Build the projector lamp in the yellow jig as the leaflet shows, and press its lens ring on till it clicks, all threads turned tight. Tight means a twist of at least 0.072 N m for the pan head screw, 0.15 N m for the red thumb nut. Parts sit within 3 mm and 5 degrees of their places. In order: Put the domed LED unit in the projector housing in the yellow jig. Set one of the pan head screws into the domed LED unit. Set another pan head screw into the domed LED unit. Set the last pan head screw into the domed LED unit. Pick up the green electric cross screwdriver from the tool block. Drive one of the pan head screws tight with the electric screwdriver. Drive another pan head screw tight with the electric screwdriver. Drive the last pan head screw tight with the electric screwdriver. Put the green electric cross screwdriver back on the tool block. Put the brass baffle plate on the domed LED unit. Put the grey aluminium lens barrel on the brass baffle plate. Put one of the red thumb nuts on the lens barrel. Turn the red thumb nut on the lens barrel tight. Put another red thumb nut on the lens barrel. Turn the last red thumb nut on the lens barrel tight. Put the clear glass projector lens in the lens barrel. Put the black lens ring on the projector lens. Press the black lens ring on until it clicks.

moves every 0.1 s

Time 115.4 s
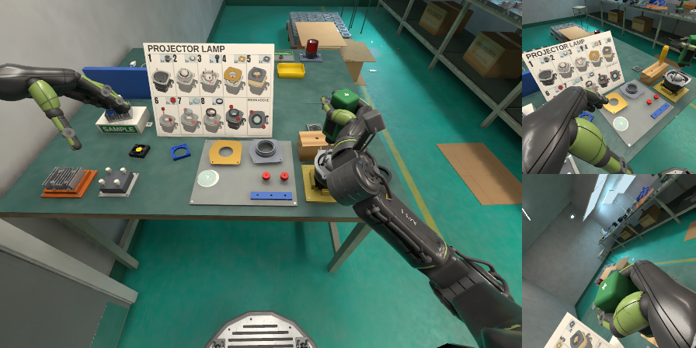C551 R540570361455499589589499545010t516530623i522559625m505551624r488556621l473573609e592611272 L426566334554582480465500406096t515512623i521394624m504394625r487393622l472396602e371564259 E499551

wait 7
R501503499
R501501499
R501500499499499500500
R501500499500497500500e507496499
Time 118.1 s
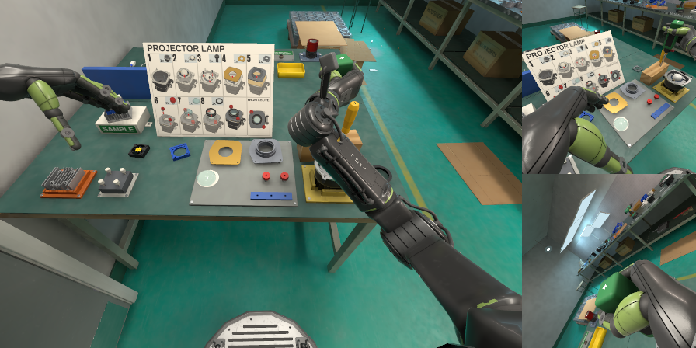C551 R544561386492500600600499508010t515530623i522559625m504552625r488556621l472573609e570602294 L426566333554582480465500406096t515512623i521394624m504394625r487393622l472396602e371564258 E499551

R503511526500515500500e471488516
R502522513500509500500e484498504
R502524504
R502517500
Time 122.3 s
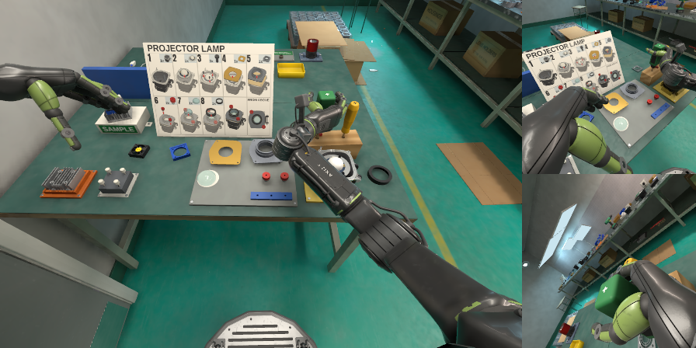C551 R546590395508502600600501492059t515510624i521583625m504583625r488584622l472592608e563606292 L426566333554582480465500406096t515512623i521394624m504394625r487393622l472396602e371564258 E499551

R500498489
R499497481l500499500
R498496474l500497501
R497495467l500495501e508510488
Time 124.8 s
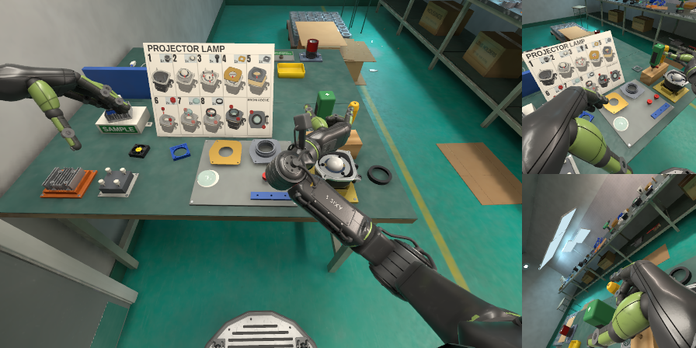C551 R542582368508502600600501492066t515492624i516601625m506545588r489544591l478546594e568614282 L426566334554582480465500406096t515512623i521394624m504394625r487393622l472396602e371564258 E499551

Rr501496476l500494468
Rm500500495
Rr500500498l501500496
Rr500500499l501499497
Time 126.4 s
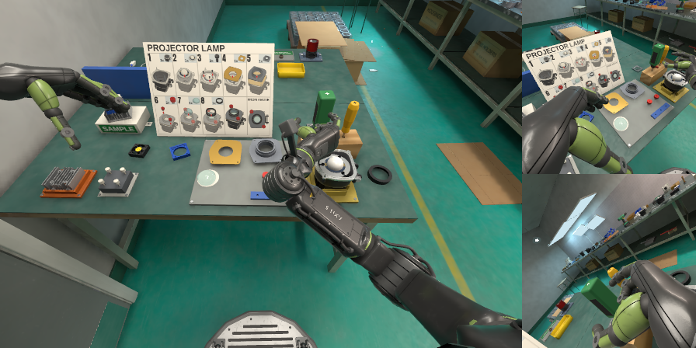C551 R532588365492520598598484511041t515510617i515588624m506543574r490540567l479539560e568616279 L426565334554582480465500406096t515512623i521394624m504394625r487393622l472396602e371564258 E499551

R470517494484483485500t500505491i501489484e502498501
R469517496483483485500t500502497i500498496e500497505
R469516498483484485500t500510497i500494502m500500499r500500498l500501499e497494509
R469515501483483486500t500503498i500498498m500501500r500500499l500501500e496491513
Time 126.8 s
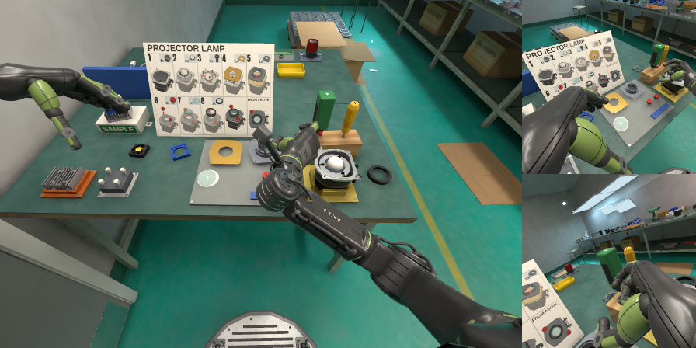C551 R517597363477547585587470539028t516517608i516578611m506543574r490540566l478539559e568615280 L426565334554582480465500406096t515512623i521394624m504394625r487393622l472396602e371564258 E499551

R469516504483483486500t501508498i502490494m500500499l500500499e497487518
R469517507484483485500t502517495i504482488m500500497r500501498l501500498e494486520
R469517509484484485500t500497500i500502500m500500501r500500501l501500500e489486519
R469516509483484485500r500500501e485485519
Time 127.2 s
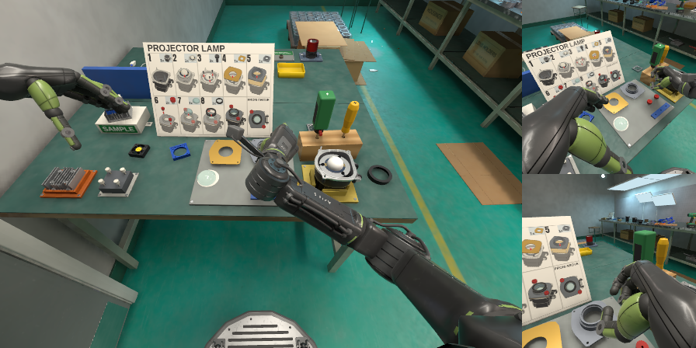C551 R504606366472571564567466566008t517530604i519563603m506543572r490540564l479539558e565609288 L426565334554582480465500406096t515512623i521394624m504394625r487393622l472396602e371564258 E499551

R469516509483483485500m500500502
R469517509483483485500l500500501
R468517510483483486500
R467517510484484486500
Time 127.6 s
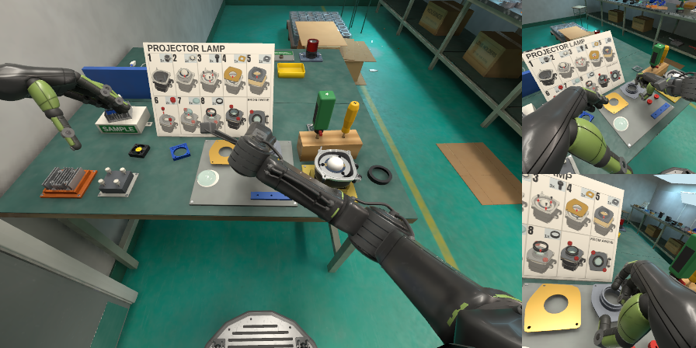C551 R490614369478590537541474588026t516518606i516575608m506543574r490540566l479539559e556602296 L426565333554582480465500406096t515512623i521394624m504394625r487393622l472396602e371564258 E499551

R467518510484483485500e469472519
R467518509484483485500e469464521
R470517508485485486500e467460520
R474516507487487488500e465462514
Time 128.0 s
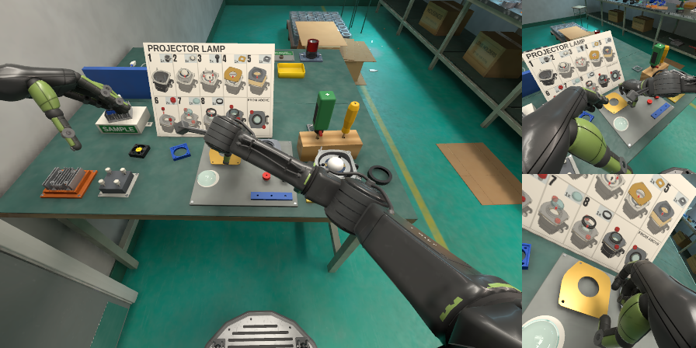C551 R476623372494599510514491599026t516518606i516575608m506543574r490540566l479539560e543588304 L426566333554582480465500406096t515512623i521394624m504394625r487393622l472396602e371564258 E499551

R483514505491491493500e473473507
R492513502496496497500e484485503
R499509500499499499500
hold
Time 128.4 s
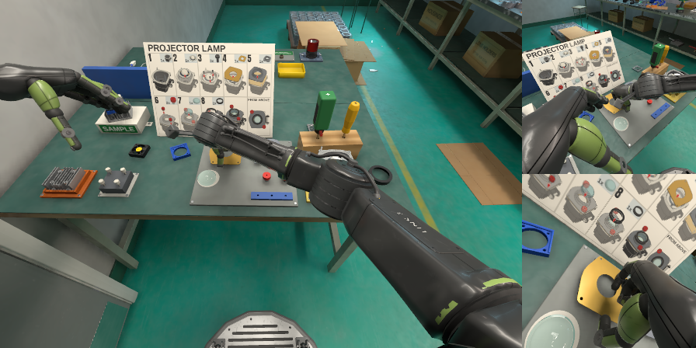C551 R472629374501600501506499600026t516518606i516575608m506543574r490540566l479539560e535580306 L426566333554582480465500406096t515512623i521394624m504394625r487393622l472396602e371564258 E499551

hold
R501499499500500500500
hold
hold
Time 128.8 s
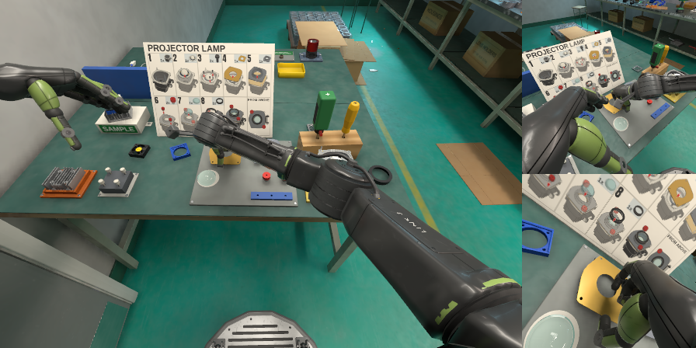C551 R472629374501600501505499600026t516518606i516575608m506543574r490540566l479539560e535580306 L426566333554582480465500406096t515512623i521394624m504394625r487393622l472396602e371564258 E499551

R502504499500500501500
R502509500e499500500
R502512500499500501500e499498500
R502510500e498498500
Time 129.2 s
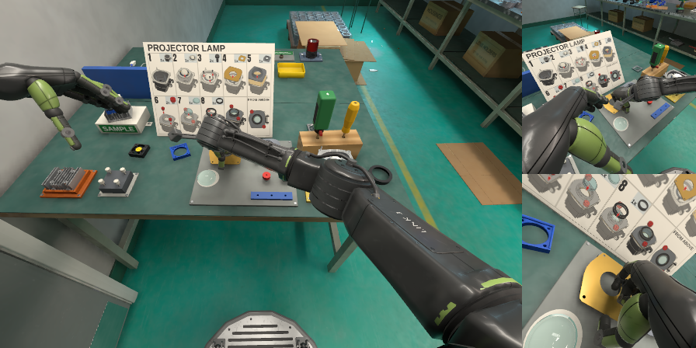C551 R472633374500600500505500600026t516518606i516575608m506543574r490540566l479539560e535580306 L426565333554582480465500406096t515512623i521394624m504394625r487393622l472396602e371564258 E499551

R502509499e498498500
R501506499
R501502499
hold
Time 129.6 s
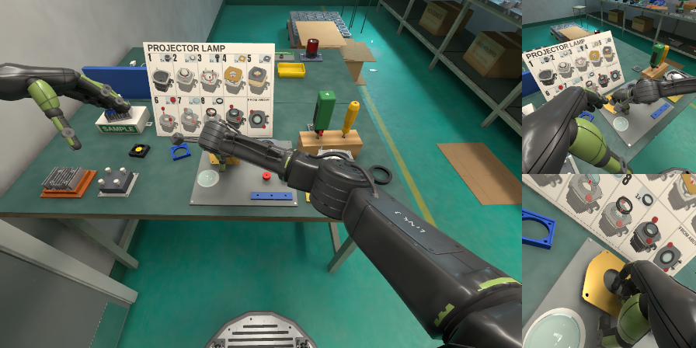C551 R472635374500600500505500600026t516518606i516575608m506543574r490540566l479539560e535580306 L426565333554582480465500406096t515512623i521394624m504394625r487393622l472396602e371564258 E499551

hold
Rt500504500i500495500
hold
Rt501504500i501495500
Ri501495500
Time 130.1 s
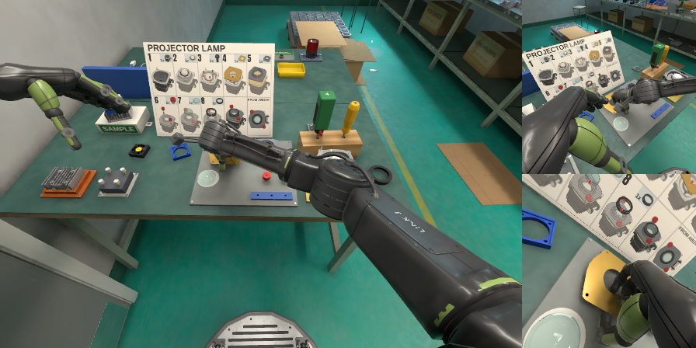C551 R472635374500600500505500600020t517522606i517570608m506543574r490540566l479539560e535580306 L426565333554582480465500406096t515512623i521394624m504394625r487393622l472396602e371564258 E499551

Rt501502500i501495500
Rt500503500i500495500
Rt500503500i500495500
Rt500499500i500499500
Rt500502499i500497498m500500499r500500499l500500499
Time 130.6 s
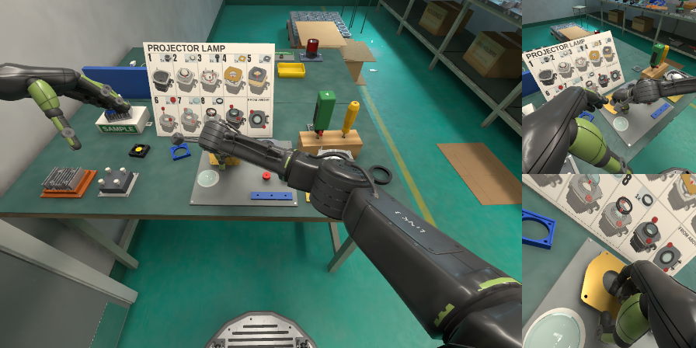C551 R472635374500600500505500600016t517523607i517566608m506543574r490540566l479539559e535580306 L426565333554582480465500406096t515512623i521394624m504394625r487393622l472396602e371564258 E499551

Rt500503499i501496498m500500497r500500497l500500497
Rt500505499l501500497
Ri501495498m500500497r500500497
R501498499m500500497r500500497l501501498
R501492499t500503498m500500497l500500498e501493502
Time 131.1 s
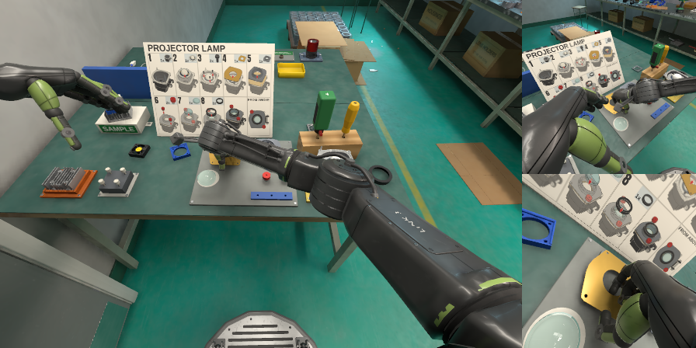C551 R472635374500600500505500600016t517525607i518566608m506543570r490540562l479540556e535580306 L426565333554582480465500406096t515512623i521394624m504394625r487393622l472396602e371564258 E499551

R504483497m500500497r500500497l500500498e507490506
R517477492m500500497l500500498e524493508
R530477485e540498508
R540477481m500501498r500501498l500501498
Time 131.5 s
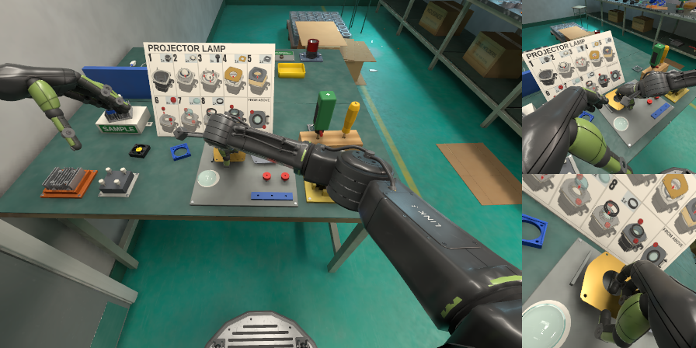C551 R478628371500600500505500600015t518525607i517567608m506544566r490540559l479540554e546578309 L426566333554582480465500406096t515512623i521394624m504394625r487393622l472396602e371564258 E499551

R545478478
R547478477
R547478477m500500499r500502499
R546478477e548492494
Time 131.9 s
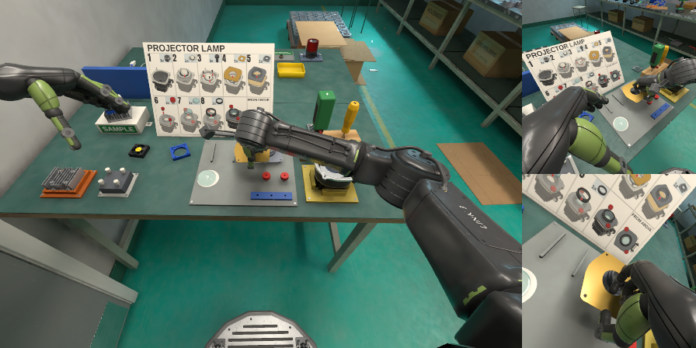C551 R497619362499600501505500600016t518525607i517567608m506544565r490541558l478541552e568578308 L426565333554582480465500406096t515512623i521394624m504394625r487393622l472396602e371564258 E499551

R546479477499500500500
R547479478
R548480478
R550484480
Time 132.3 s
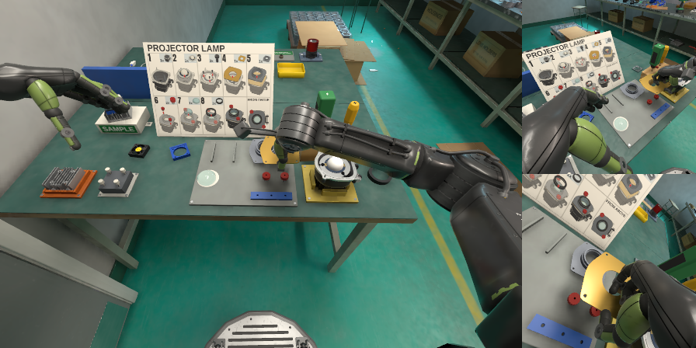C551 R516610352499600500506500600016t518525607i517567608m506544564r490542557l478541552e588574303 L426565333554582480465500406096t515512623i521394624m504394625r487393622l472396602e371564258 E499551

R552488483e545491476
R554493487e546490471
R553497489e542491468
R548499490e536492468
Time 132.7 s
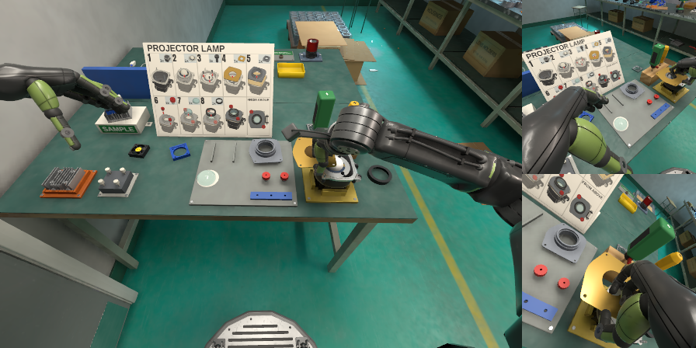C551 R539607346499600500506500600016t518525607i517567608m506544564r490542557l478541552e608571291 L426565333554582480465500406096t515512623i521394624m504394625r487393622l472396602e371564258 E499551

R541499492499500500500e529492471
R529501495
R518503497
R508503498
